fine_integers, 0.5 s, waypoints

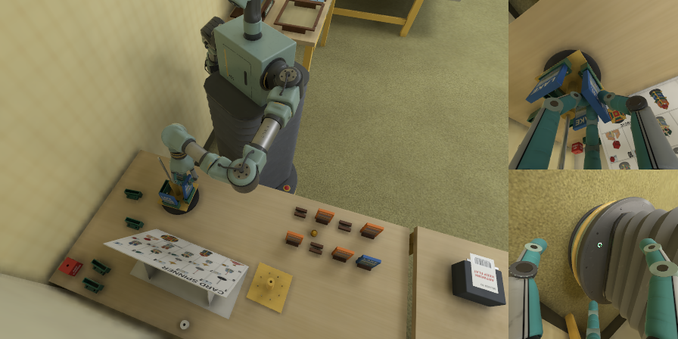R -78 -314 407, -12 48 -87, 42 82 39, 142, tips 0 -82 147, 71 41 147, -71 41 147. L 488 115 892, 16 12 -98, -54 84 1, 9, tips 0 16 146, 8 -7 143, -8 -7 144. Base. Camera 620 704 1820, -34 -41 -85, -76 66 -1
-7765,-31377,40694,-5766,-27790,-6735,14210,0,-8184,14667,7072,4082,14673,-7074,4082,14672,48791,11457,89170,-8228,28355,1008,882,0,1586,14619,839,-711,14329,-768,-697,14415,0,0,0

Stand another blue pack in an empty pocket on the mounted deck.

-7759,-31388,40687,-5769,-27799,-6714,14210,0,-8180,14669,7068,4080,14675,-7068,4079,14675,48710,11379,88144,-8531,28431,1030,0,0,909,14328,671,-417,14183,-514,-285,14215,3,22,1
